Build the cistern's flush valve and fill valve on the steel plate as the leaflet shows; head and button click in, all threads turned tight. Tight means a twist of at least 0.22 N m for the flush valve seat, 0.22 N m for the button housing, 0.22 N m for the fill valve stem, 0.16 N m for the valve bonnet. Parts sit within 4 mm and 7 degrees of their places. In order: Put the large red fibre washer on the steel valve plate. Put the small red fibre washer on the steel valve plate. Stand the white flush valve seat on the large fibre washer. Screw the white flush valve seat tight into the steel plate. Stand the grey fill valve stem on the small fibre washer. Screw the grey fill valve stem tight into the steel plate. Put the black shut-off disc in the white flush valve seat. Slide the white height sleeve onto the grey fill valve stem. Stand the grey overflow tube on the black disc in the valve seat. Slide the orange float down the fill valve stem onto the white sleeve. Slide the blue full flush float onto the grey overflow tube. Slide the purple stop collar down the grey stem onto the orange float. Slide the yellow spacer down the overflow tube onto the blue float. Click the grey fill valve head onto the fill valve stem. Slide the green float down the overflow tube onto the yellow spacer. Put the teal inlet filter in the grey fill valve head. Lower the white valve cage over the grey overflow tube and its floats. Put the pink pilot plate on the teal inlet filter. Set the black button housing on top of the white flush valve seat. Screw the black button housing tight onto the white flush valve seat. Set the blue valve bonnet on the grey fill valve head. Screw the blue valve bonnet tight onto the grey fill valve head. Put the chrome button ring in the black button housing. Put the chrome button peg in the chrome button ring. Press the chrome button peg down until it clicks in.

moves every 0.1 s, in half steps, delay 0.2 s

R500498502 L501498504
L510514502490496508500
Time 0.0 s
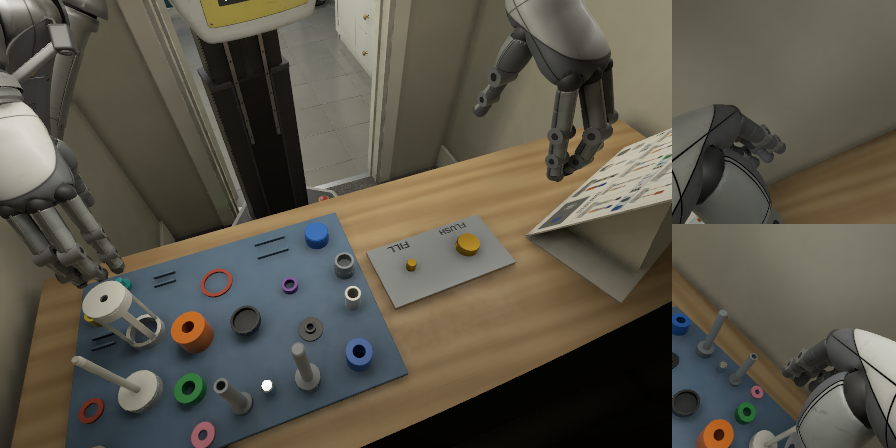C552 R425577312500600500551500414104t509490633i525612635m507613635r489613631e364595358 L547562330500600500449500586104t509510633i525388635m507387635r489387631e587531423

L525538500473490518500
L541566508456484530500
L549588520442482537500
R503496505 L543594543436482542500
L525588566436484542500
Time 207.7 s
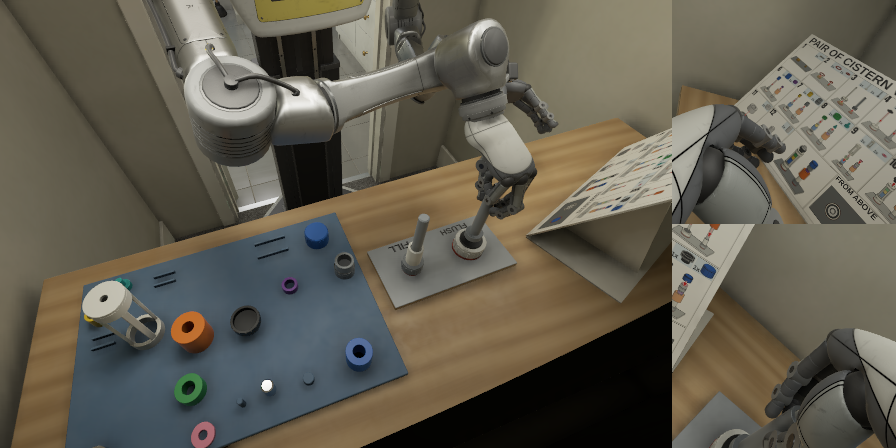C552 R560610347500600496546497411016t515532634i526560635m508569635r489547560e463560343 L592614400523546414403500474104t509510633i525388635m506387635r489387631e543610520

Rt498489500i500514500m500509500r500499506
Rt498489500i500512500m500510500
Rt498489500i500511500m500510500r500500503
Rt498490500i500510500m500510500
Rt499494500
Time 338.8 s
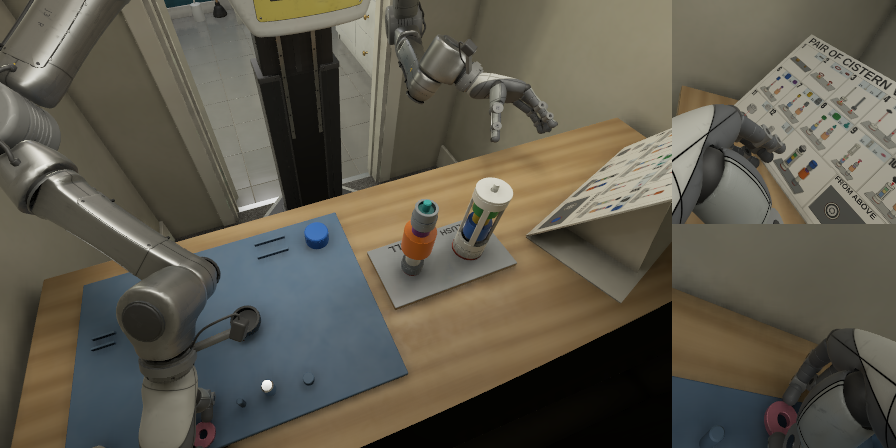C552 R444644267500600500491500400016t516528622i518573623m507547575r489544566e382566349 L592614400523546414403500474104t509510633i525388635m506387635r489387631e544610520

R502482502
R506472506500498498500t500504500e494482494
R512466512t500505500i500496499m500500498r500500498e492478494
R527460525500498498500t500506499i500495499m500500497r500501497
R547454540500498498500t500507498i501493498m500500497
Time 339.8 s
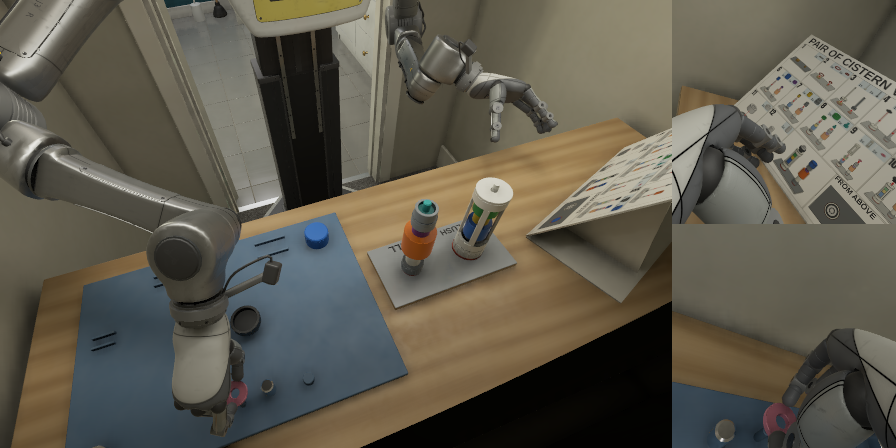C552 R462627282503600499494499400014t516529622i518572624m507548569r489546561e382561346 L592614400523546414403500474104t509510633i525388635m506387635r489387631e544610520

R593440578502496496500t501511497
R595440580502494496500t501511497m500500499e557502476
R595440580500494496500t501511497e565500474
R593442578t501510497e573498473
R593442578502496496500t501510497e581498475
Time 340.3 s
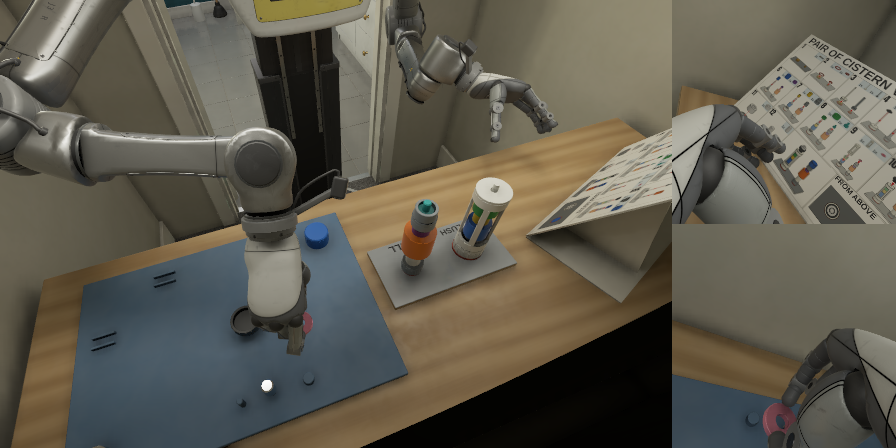C552 R484613300507600499498500400014t516530622i518572624m507548568r489547561e391561342 L592614400523546414403500474104t509510633i525388635m506387635r489387631e544610520

R595440578502494496500t501510497e587498477
R593440580500494496500t501511497e595496480
R589442577500496496500t501511497e597496484
R583446571500496496500t501510497e596496490
R578452565502496498500t501510497e591476487
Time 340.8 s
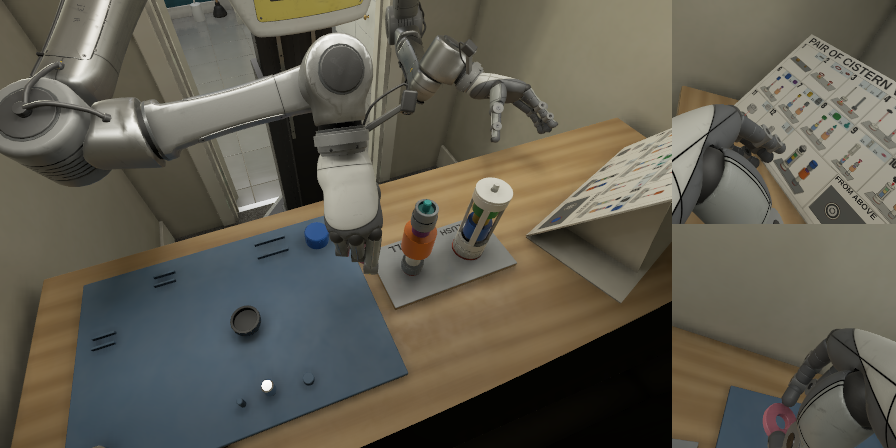C552 R508599319511599499502499400014t516530622i518572624m507548567r489547561e411561336 L592614400523546414403500474104t509510633i525388635m506387635r489387631e544610520

R568460557502496498500t501510497e577440479
R556474548500496498500t501511497e561422478
R546488542t501510497e551432484
R531506529500498498500t501510497e536468495
R517520517502498498500t501510497e516498501
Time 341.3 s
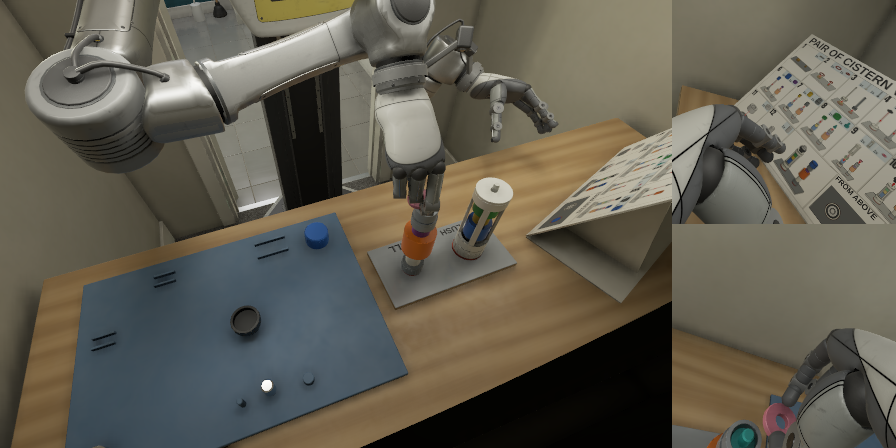C552 R527589335513599500505499400014t516529622i518572624m507548567r489547561e435548332 L592614400523546414403500474104t509510633i525388635m506387635r489387631e544610520

R504516506t501510497
Rt500507498i501493497
Rt500505499i500495498m500500501
R498498502t500505499m500500502r500499501
Rt500505499i501495498
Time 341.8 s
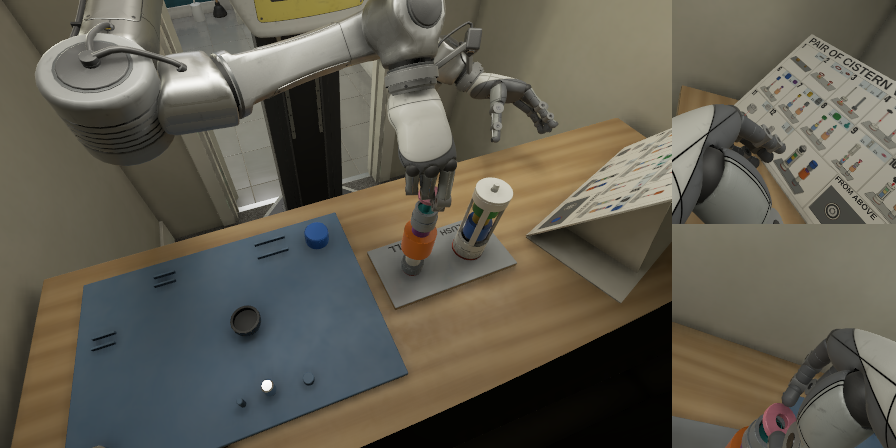C552 R529592337513599501506500400014t516529622i518572624m507548568r489547561e438548332 L592614400523546414403500474104t509510633i525388635m506387635r489387631e544610520

hold
R496500502
R494500502
hold
hold
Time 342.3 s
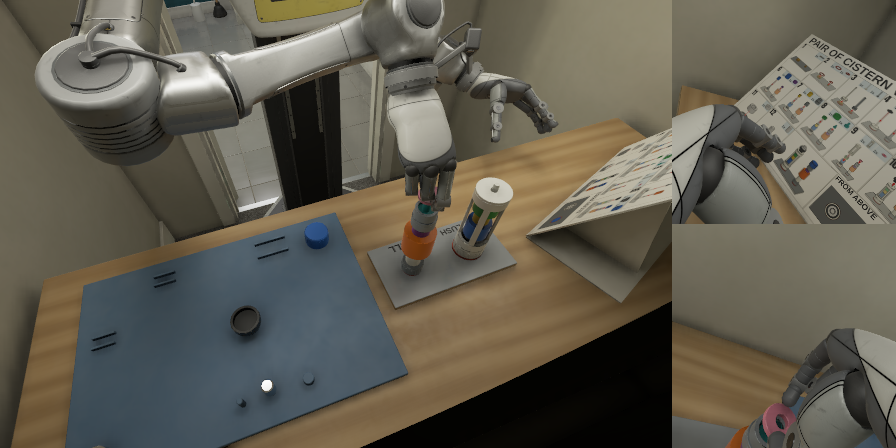C552 R529592337514599501506500400015t516529623i518572624m507548569r489546561e437548332 L592614400523546414403500474104t509510633i525388635m506387635r489387631e544610520

R498498500
hold
R498498500500500502500
R500498502498500504500
R500500502498500506500
R500500502498500508500e518480499
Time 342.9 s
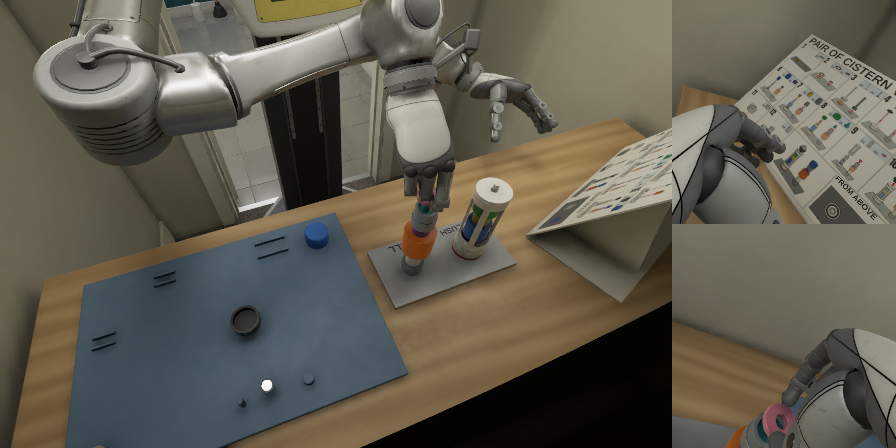C552 R529592336513599501506500400015t516529623i518572624m507548569r489546561e438548332 L592614400523546414403500474104t509510633i525388635m506387635r489387631e544610520

R500500500498500508500e518470497
R500500498498500508500e514464495
R500500498498500508500e516468497
R500500500498500508500e518472499
R500500502498500508500e516474499
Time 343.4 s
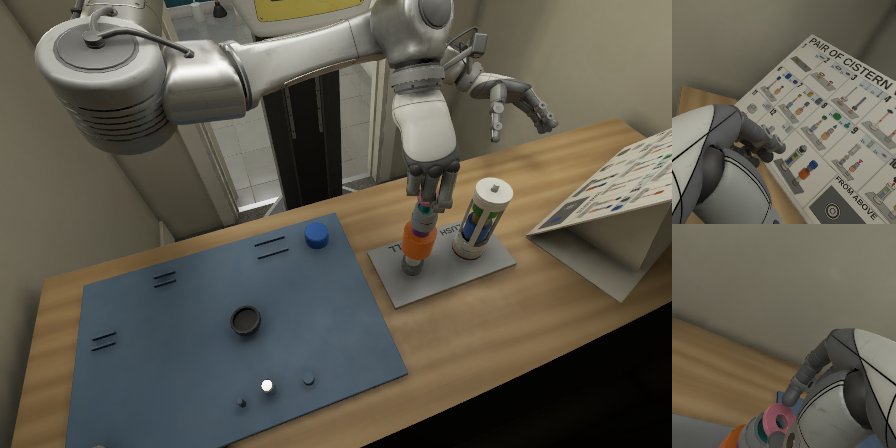C552 R529593336506600499506498400015t516529623i518572624m507548569r489546561e442541331 L592614400523546414403500474104t509510633i525388635m506387635r489387631e544610520

R498504502500500506500e514474499
R498508500500500504500e508480498
R498512500
R498510500
hold
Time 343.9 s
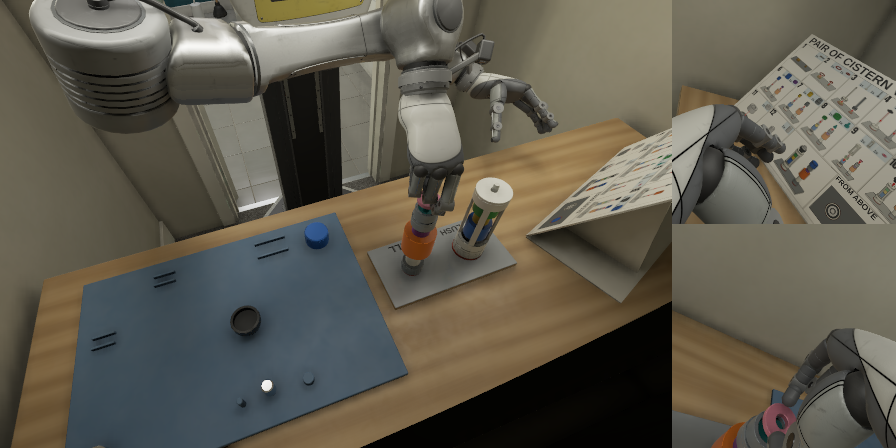C552 R529594336501600498506498400015t516529623i518572624m507548569r489546561e445536331 L592614400523546414403500474104t509510633i525388635m506387635r489387631e544610520

hold
hold
R498506502
R498512502
R498510502
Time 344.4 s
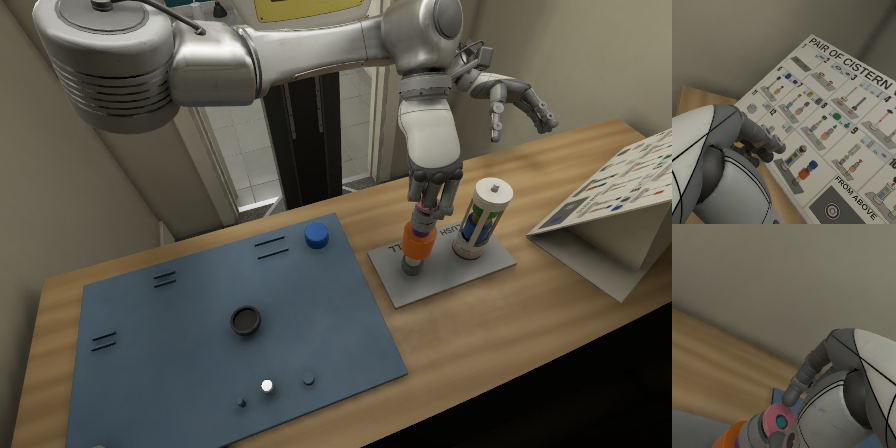C552 R529596336500600498506498400015t516529623i518572624m507548569r489546561e445537331 L592614400523546414403500474104t509510633i525388635m506387635r489387631e544610520

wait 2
Rt500503499i500498499
Rt500499500i500499500
Ri500501500
hold
Rt500498500i500502500
Ri500502500
Rt499495500i499505500
Rt499493500i499508500m500499505r500498505
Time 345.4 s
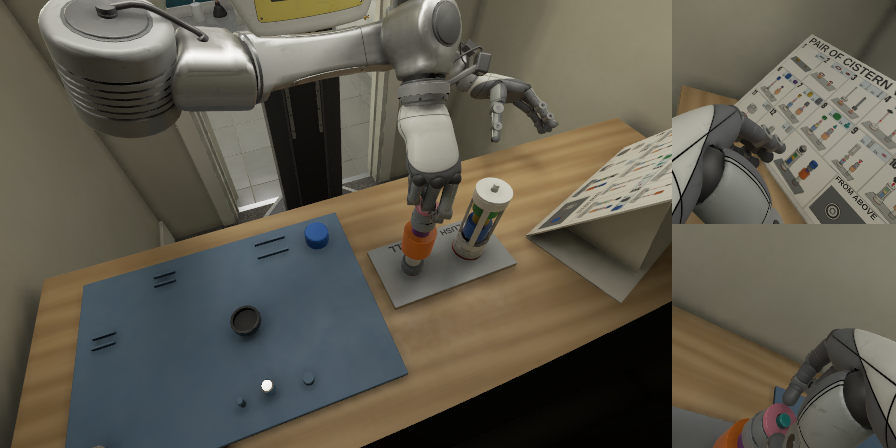C552 R529598336500600498506498400017t516527622i518573623m507548569r489546561e445538331 L592614400523546414403500474104t509510633i525388635m506387635r489387631e544610520

Rm500500506r500498507
Rm500500507r500498507
Rm500500506r500500505
Rm500499504r500500503
R498490502m500499503
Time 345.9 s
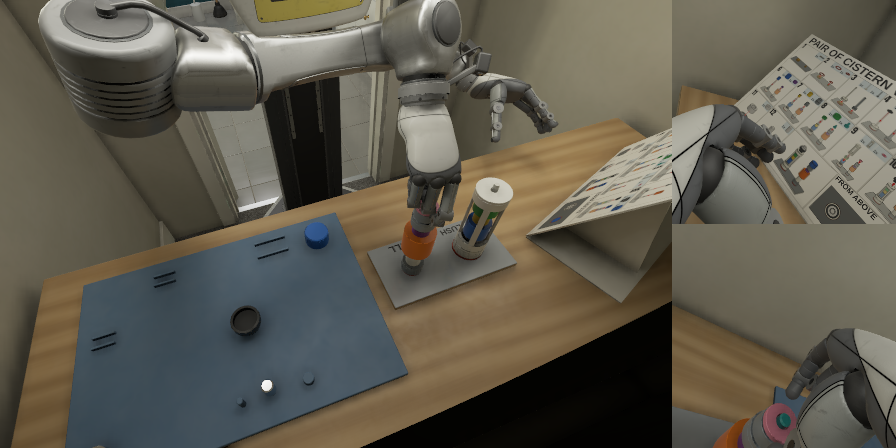C552 R529598336500600498506498400028t515520622i517581623m507548577r489543570e445538331 L592614400523546414403500474104t509510633i525388635m506387635r489387631e544610520

R498474502
R498460502e500466496
R498456502e506446496
R498466502e502446496
R498482500 Le502502498
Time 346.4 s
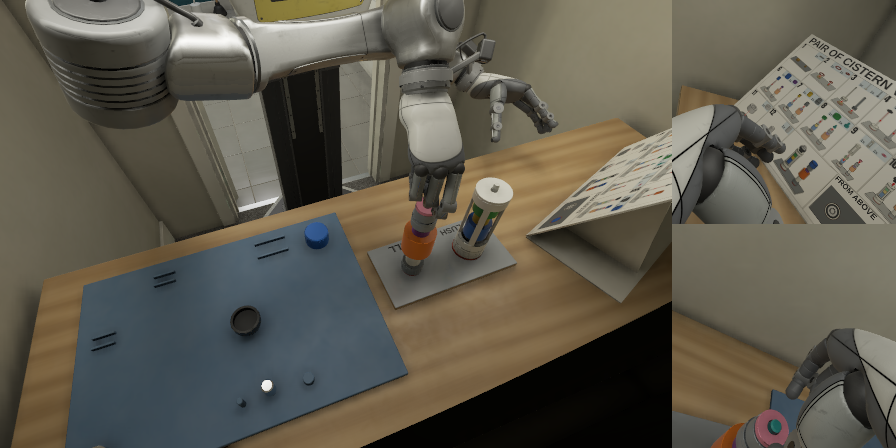C552 R530592336501600498506498400027t515520622i517581623m507547580r489544571e445535331 L592614400523546414403500474104t509510633i525388635m506387635r489387631e544610520

R496494500
hold
hold
hold
Re500508500
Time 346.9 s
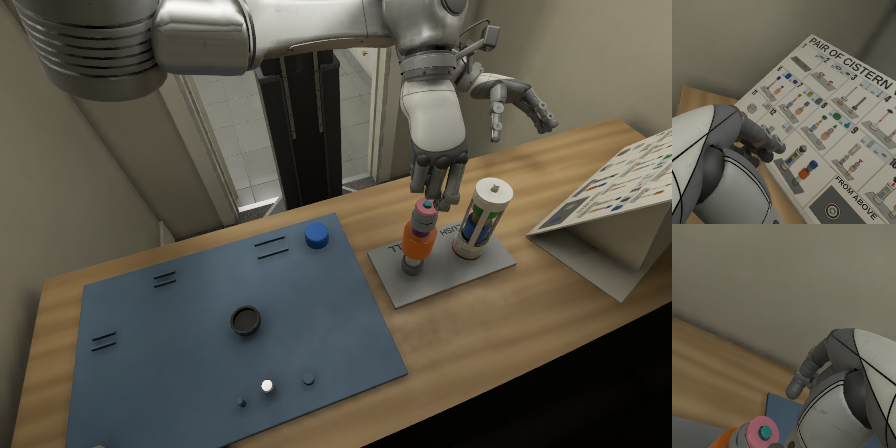C552 R529589336500600498506498400027t515520622i517581623m507547580r489544571e445528330 L592614400523546414403500474104t509510633i525388635m506387635r489387631e544610520

Re498542502 Le500500498
R498498502e494576506
Re496594512
Re499600518
Re501596522
Re503566518
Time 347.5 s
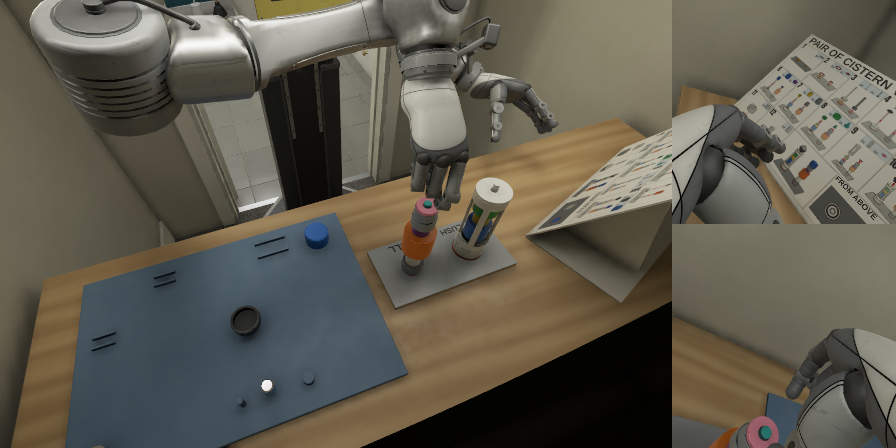C552 R529589336500600498506498400027t515520622i517581623m507547580r489544571e444545332 L592614400523546414403500474104t509510633i525388635m506387635r489387631e544610520

hold
hold
R498500502
hold
hold
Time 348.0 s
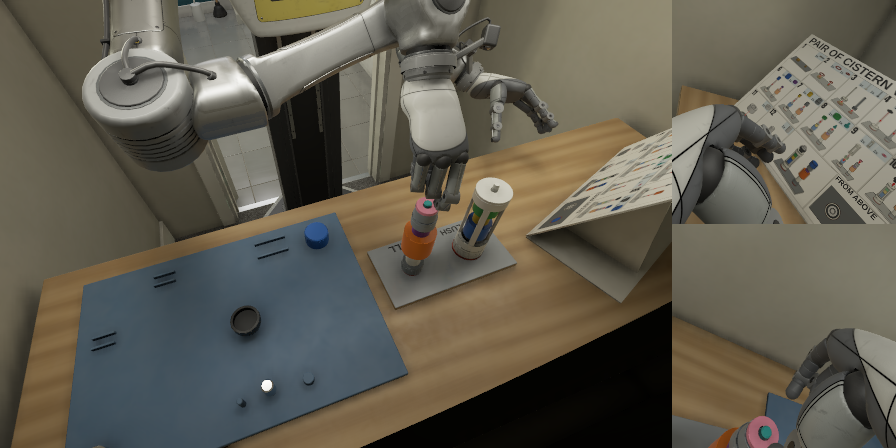C552 R529589336500600498506498400027t515520622i517581623m507547580r489544571e444553334 L592614400523546414403500474104t509510633i525388635m506387635r489387631e544610520

Rt500499501i500502503m500500502
Rt498492508i501511510m499503519
Rt496481511i503522511m498520541
Rt495474508i507524507m499546549
Rt496479503i507517502m501556534
Ri506507500m502545513
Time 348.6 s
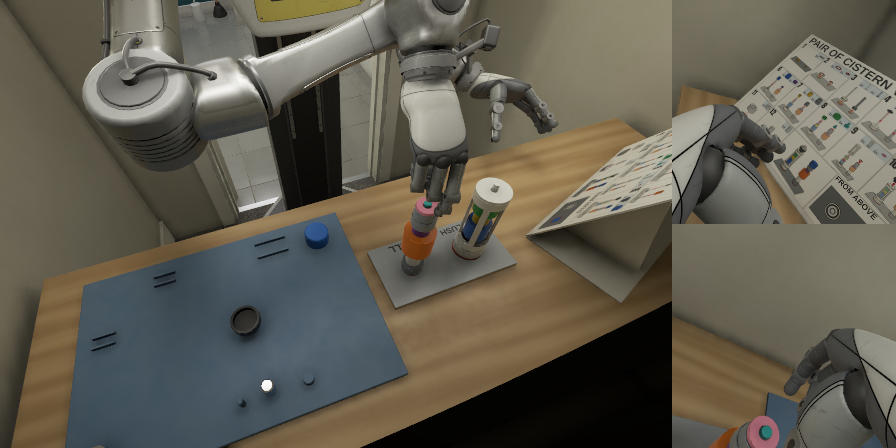C552 R529589336500600498506498400055t512507633i518600635m505557613r489544571e444553334 L592614400523546414403500474104t509510633i525388635m506387635r489387631e544610520

Rt499495499i503503500m501524501
hold
R496498500t500502500i500499500m500501499
R472502489500492500500t501506501i500497500m500495500e464482489
R443508476500480500500t501509501i500495500m500491500e417450475
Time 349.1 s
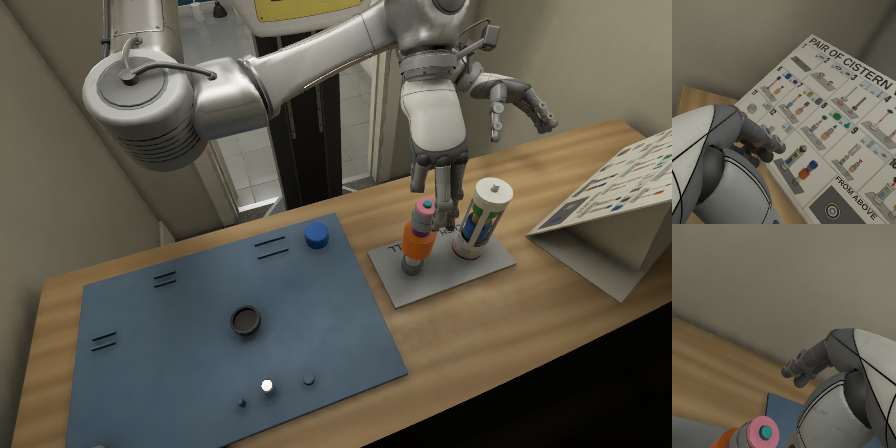C552 R529589336500600498506498400104t509490633i526611635m506612636r489544571e444553334 L592614400523546414403500474104t509510633i525388635m506387635r489387631e544610520

R411520461500474500500t502510500i500494499m500490500e375438473
R390530454502474500500t502510500m500489500e352460488
R380540453502484500500t502510500i500498498m500489500e350490506
R380546457502494500500t501504500i500497499m500495500e359518523
R381548464502504500500t501504500i500493500m500495500
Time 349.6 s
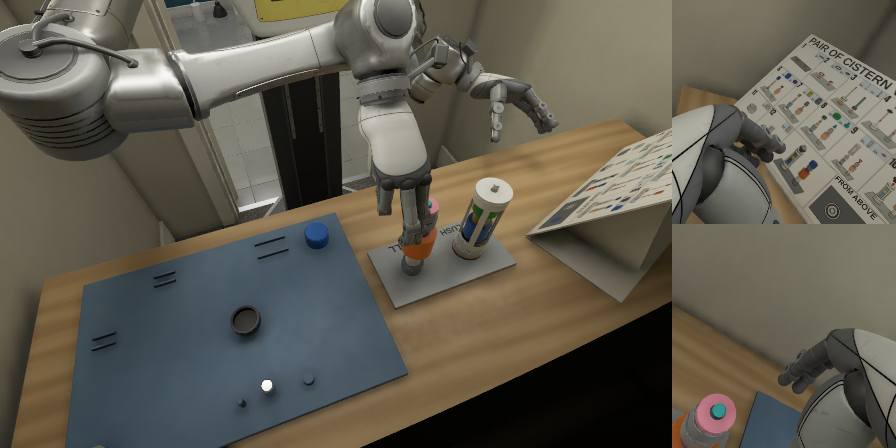C552 R511595327500600498523498403079t511504634i525600636m506598635r489544571e415544331 L592614400523546414403500474104t509510633i525388635m506387635r489387631e544610520

R381550466502510500500t500499500i500501500m500499500
R381550466502510500500t500505500i500501500m500496500
R381554466502508500500t500501500i500499500m500498500e394498546
R385554466t500503500
R389554466500500502500i500497500
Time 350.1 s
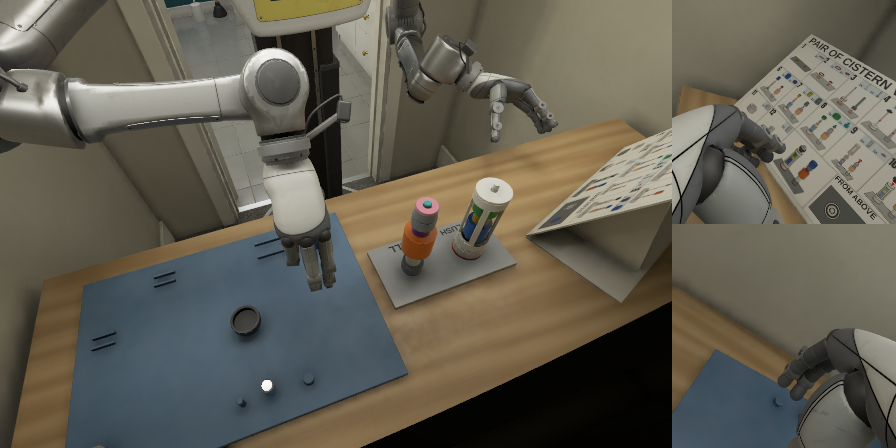C552 R481607318500600500519500402069t512510634i525598636m506591635r489544571e384548341 L592614400523546414403500474104t509510633i525388635m506387635r489387631e544610520

R405556470i500497500
R423560477500498500500i500497500
R448560486i500496500e469512527
R470554493t500504500i500499500m500498500e487518516
R488534498t500499500i500499500m501500500e498514506
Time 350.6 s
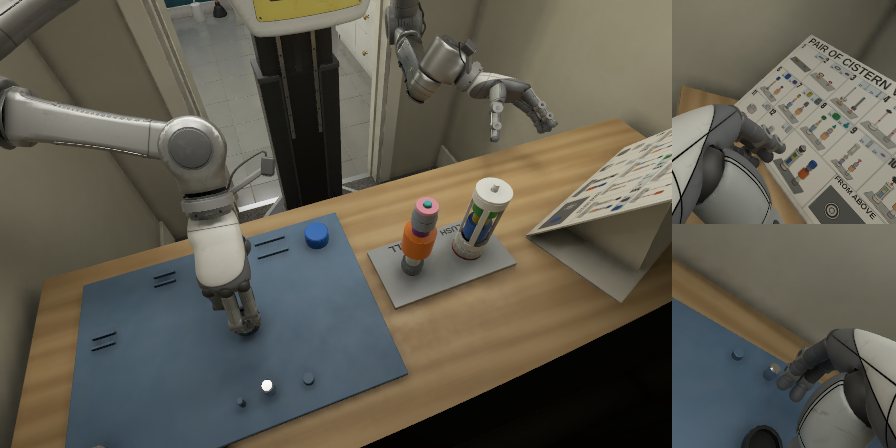C552 R456623310500600500519500402064t512511634i525593636m506591636r489544571e367548352 L592614400523546414403500474104t509510633i525388635m506387635r489387631e544610520

Rt500499500
Rm500501500
R502498504
hold
R502508502
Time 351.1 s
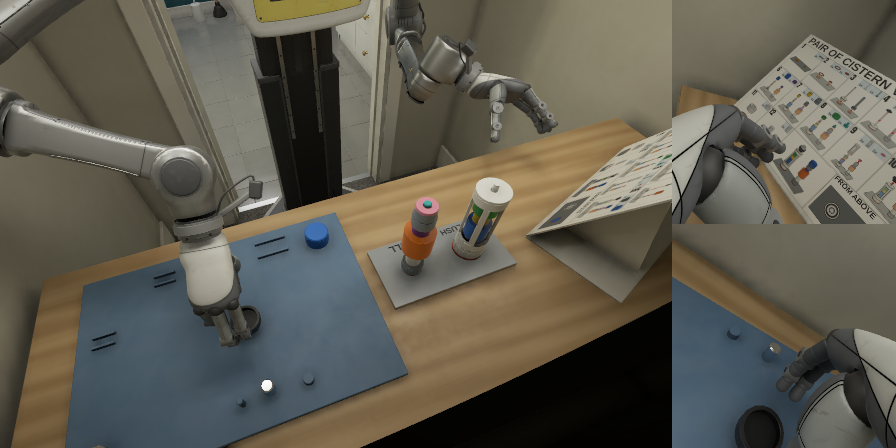C552 R454629309500600500519500402063t512511634i525591636m507590635r489544571e366550353 L592614400523546414403500474104t509510633i525388635m506387635r489387631e544610520

R504520500
R504528500
R504528502
R502526502
R500524502
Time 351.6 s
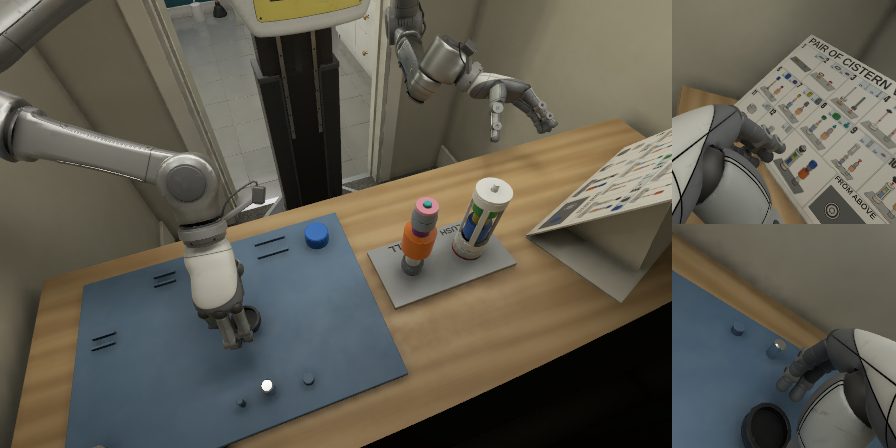C552 R454633309500600500519500402063t512511634i525591636m507591636r489544571e368554353 L592614400523546414403500474104t509510633i525388635m506387635r489387631e544610520

R500516502
hold
hold
hold
hold
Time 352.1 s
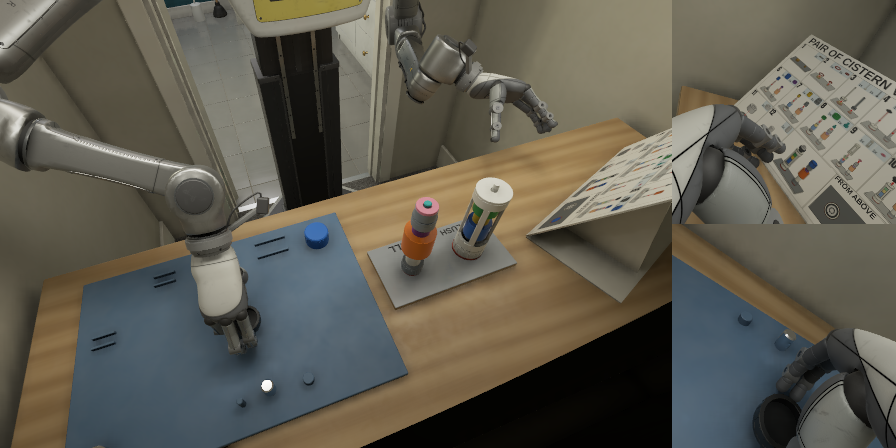C552 R455638309500600500519500402063t512511634i525591636m507591636r489544571e368556354 L592614400523546414403500474104t509510633i525388635m506387635r489387631e544610520

hold
R502498502
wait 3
Rt500502500i500498500m500497500
Rt501505500i500496500m500495500
Rm500495500
Rt501504500i501496500m500495500
Rt501504500i501495500m500495500
Ri500495500m500495500
Rt501504500i500495500m500495500
